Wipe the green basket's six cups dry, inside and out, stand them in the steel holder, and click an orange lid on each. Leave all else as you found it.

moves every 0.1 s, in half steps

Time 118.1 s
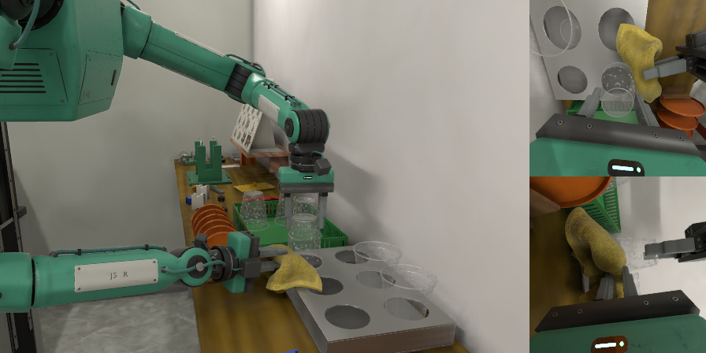C514 R512593461582516555513401510016e392565381 L524581471500600500400500492059e488505554

R497476514
R512472493
R517488479
R516510475
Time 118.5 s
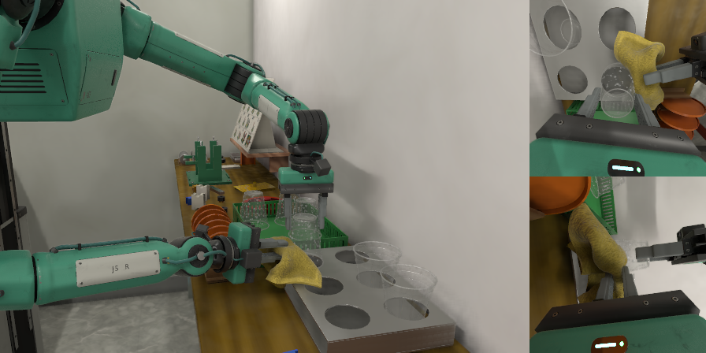C514 R512589462582517555514401510016e393565378 L524581472500600500400500492060e488506554

R505520488
R488524507
R481510521
R486488527
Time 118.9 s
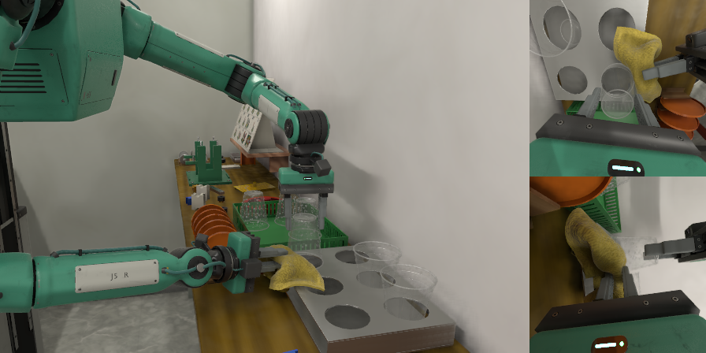C514 R512594461582517555514401509016e392565381 L524581471500600500400500492059e488506554

R497476514
R509472491 L496502498500502500500
R503486480 L496502496500534500500
R486508479 L496500496500578500500
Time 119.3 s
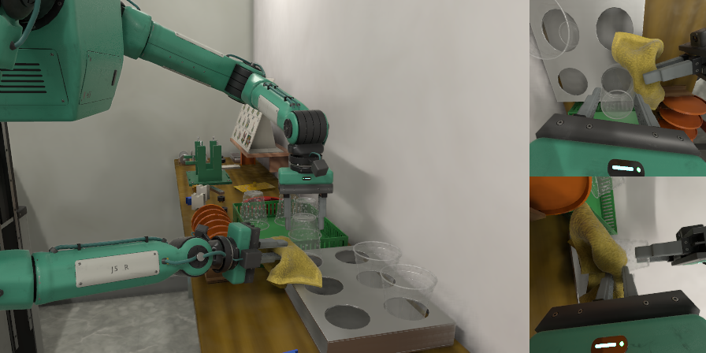C514 R512590461582517555514401510016e392565379 L524582471500600500400500503060e488505554

R481514485 L496500498500602500500e512474497
L498500500500608500500
L500498500500608500500
L500498500500608500500e512474495
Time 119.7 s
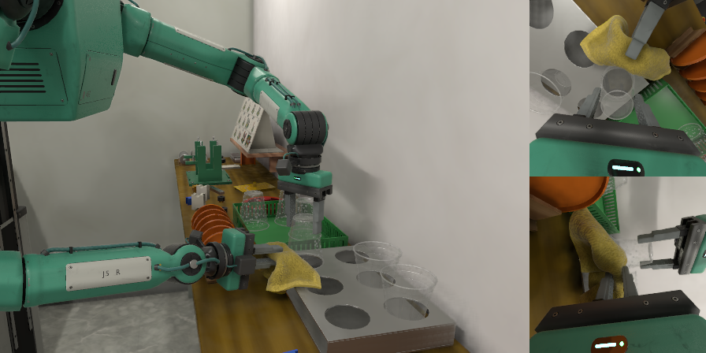C514 R510591460582517555514401510016e390564378 L523582471500600500433500574060e490500553

L498498500500608500500
L498498498502608500500
L498498498502608500500e511478491
L498498500500608500500
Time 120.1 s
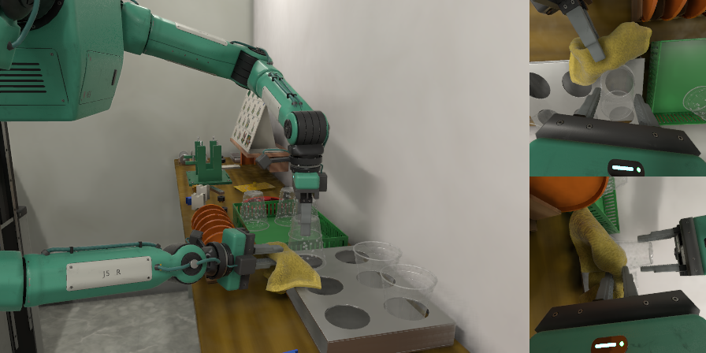C514 R510591460582517555514401510016e390564378 L523582471500600500509500600060e492495552

R512500497 L498498500500608500500e510478493
R530500494 L498498500500606500500
R520506501 L500498500500576500500
R495516512 L498498498500532500500
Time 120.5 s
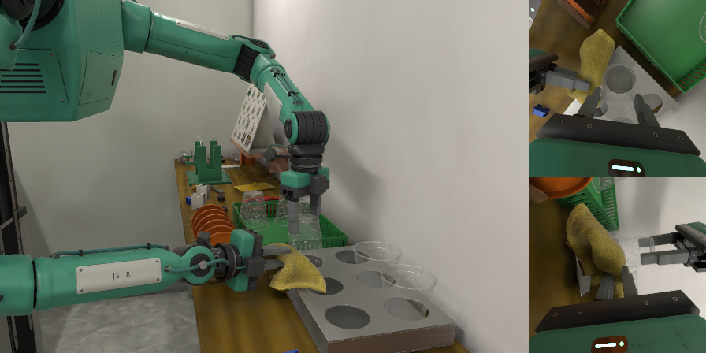C514 R514592459582517555514401510016e394565378 L523582471499600500570500571060e494491551

R482506523
R484486527 L494498498
R497476514
R512472493
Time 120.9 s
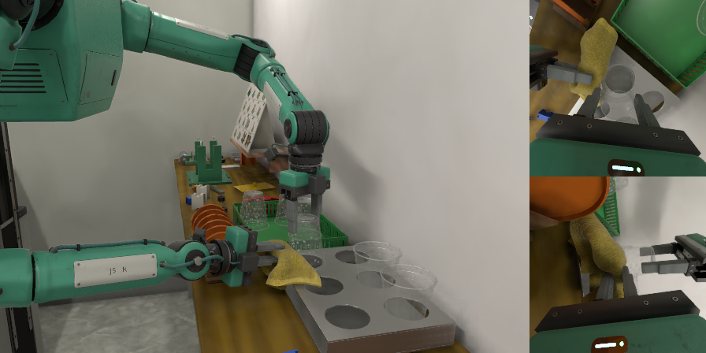C514 R511591463582517555514401510016e391565381 L523582472500600500575500566060e494491551

R517486479
R516508475
R505522488
R488524507
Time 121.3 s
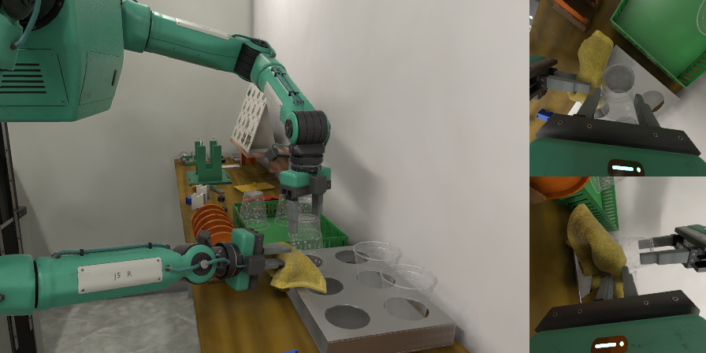C514 R514592459582517555514401510016e394565378 L524582471500600500575500566060e494491551

R481508521
R486486529
R497474514
R509472491
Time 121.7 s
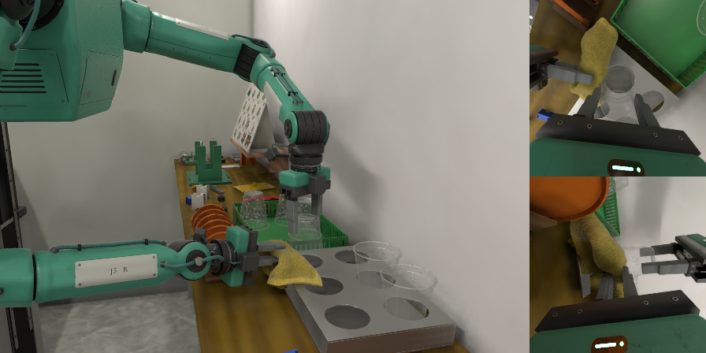C514 R511591463582517555514401510016e391565382 L524582472500600500575500566060e494491551

R503488480 L496500496500532502500
R484508479 L496500496500578500500e507486491
R481514485 L496500498500602500500
L496498500500608500500
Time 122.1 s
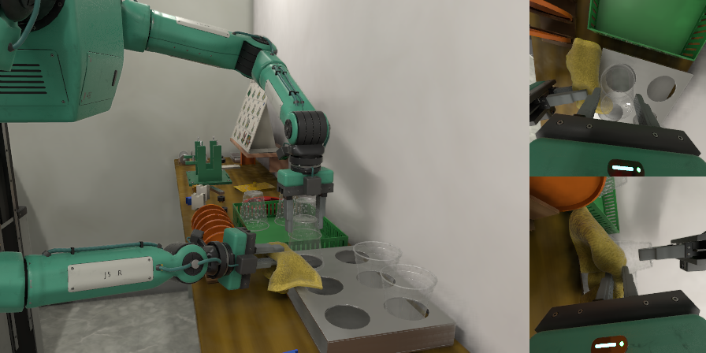C514 R510591459582517555514401509016e390564378 L523582471499600500597501522060e495488550

L498498502500608500500e507484489
L498500502500608500500
R507498491 L500498498500608498500
R519498483 L498498498500608498500e507484489
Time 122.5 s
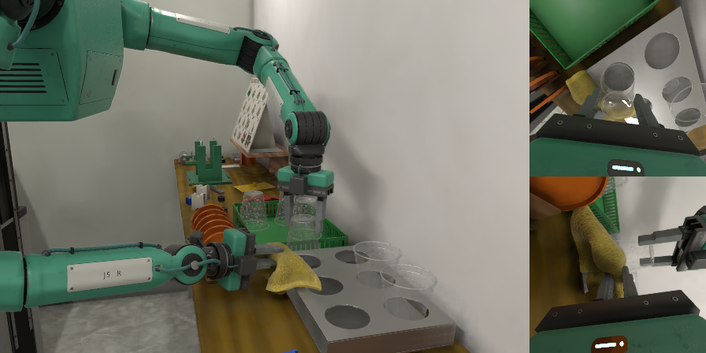C514 R511592459582517555514401510016e390564378 L523582471499600500582500443060e496485549

R510506493 L496498498500576500500
R489518511 L498500498500532500500
R480508526
R484486533
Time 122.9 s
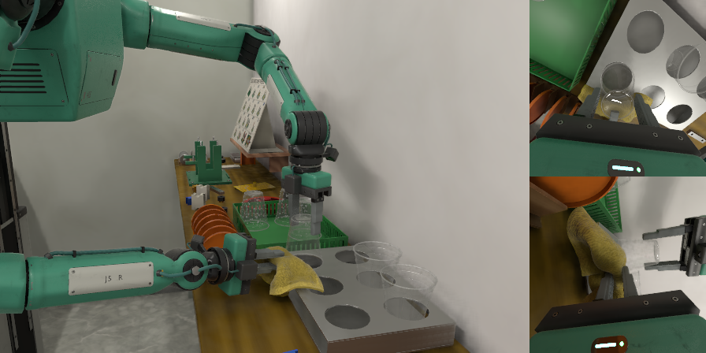C514 R510594460582517555514401509016e390564380 L524582471500600500558500419060e497483548

R497474516
R511472489
R518488473
R520510470
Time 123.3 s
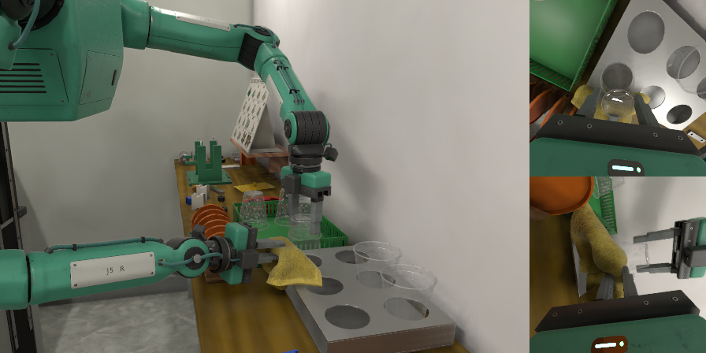C514 R511589460582517555514401510016e392565378 L524582471500600500558500419060e497483548

R507524487
R487526511
R478510526
R482486531
